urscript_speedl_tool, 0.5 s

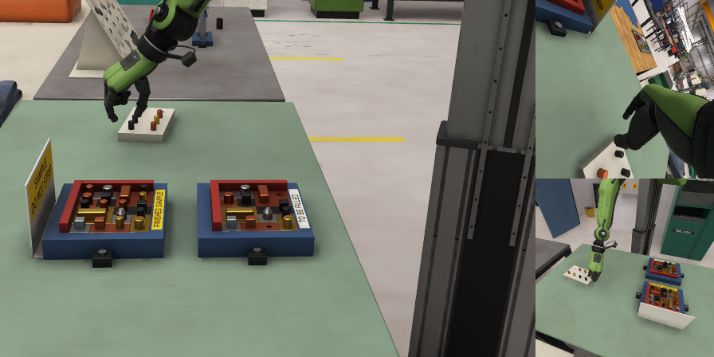R -271 482 1443, -9 93 35, -88 9 -47, 20, tips 15 22 124, 15 72 126, 6 43 74, -10 40 66. Base. Camera 558, 1 39 92, 100 -4 0

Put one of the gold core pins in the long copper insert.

speedl(in_tool([-0.104, -0.159, 0.051, 0.25, 0.40, 0.49]), a=5)
rq_move(202)
set_thumb([0.000, 0.000, 0.000])
set_index([0.000, 0.000, 0.000])
set_middle([0.000, 0.000, 0.000])
set_ring([0.000, 0.000, 0.000])
set_base([0.000, 0.000, 0.000])
